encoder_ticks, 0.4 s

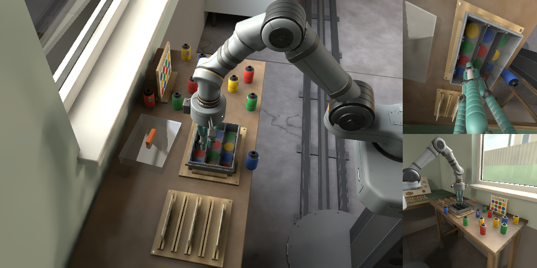R joints -2 5 39 108 -10 38 17, 584 -11 70, 1 0 -100, -50 -87 0, 14. Torso joints 740. Base. Camera 473 742 1046, 11 -63 -77, -98 -19 1
2021,2106,2488,3273,1934,2486,2244,14,740,0,0,2048

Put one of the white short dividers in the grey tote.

1941,2087,2425,3330,1930,2495,2341,14,740,0,0,2048
